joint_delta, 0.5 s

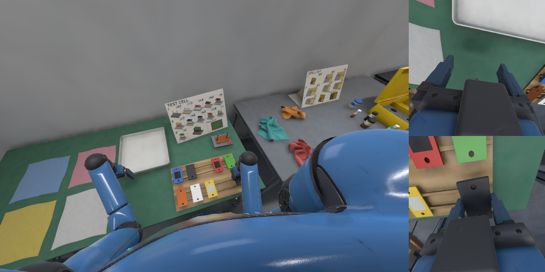R joints 19 -19 124 0 -104 -21, 301 -293 872, 0 -1 -100, 4 -100 1, 56. L joints 17 9 102 0 -111 -18, 464 337 907, 0 0 -100, -1 -100 0, 94. Torso joints 741. Base. Head -17 54. Camera 99 -21 1657, 56 -17 -81, -30 -95 0

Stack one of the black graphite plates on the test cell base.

R467615442503439343497 L500500501500500500500 B500500500 E500500
